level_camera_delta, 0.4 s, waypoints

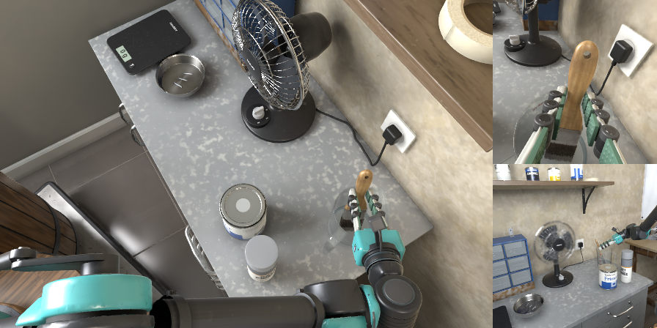R 222 828 278, 0 47 88, 100 0 0, 23. Camera 987, -3 92 40, 100 3 0

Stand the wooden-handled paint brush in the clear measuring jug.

R500500500500500500513
